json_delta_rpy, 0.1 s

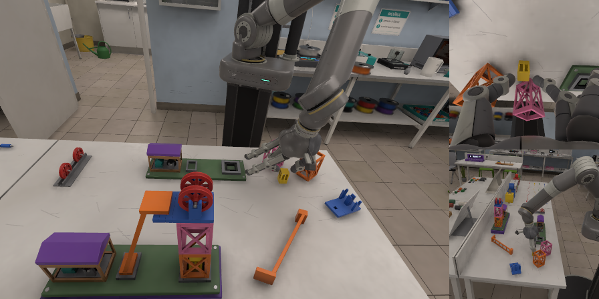R 430 231 66, -25 -8 -96, 31 -95 0, 35, tips 0 -30 176, 30 125 157, 0 28 178, -30 123 158. Camera 1021 162 521, -79 -19 -59, -29 95 8

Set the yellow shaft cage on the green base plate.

{"arm": {"position": {"x": 0.1, "y": 0.2, "z": -4.4}, "grip": 0.18, "thumb": {"thumb_x": 0.0, "thumb_y": 1.4, "thumb_z": 0.0}, "middle": {"middle_x": 0.0, "middle_y": -2.1, "middle_z": 0.0}}}
